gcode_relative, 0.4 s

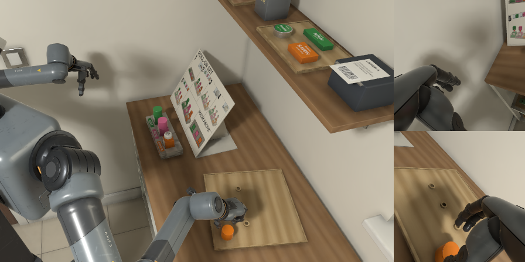R 345 -504 86, 1 0 -100, 88 -47 0, 55, tips 17 11 123, 27 82 125, 6 82 124, -13 40 67. L 543 236 237, 0 0 -100, -97 -26 0, 96, tips 17 13 122, 29 -106 123, 6 -107 125, -18 -107 121. Camera -224 -674 1059, 64 33 -70, 48 -88 2

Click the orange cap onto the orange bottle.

T1 G91 G1 X-7.0 Y-6.3 Z-3.7 A0.1 B-0.2 C-0.2 S54.1
T2 G91 G1 X-0.1 Y0.1 Z0.0
